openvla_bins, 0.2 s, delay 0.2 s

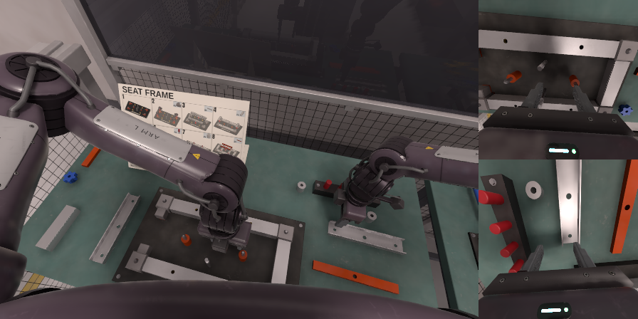R 304 162 700, 0 56 83, -27 80 -54, 60. L -32 210 598, 0 56 83, 96 22 -15, 60. Base. Head 3 56. Camera 713, 0 -56 -83

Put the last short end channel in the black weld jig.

128 128 128 128 128 128 138 92 120 136 128 129 129 140 128 128 128 128 128
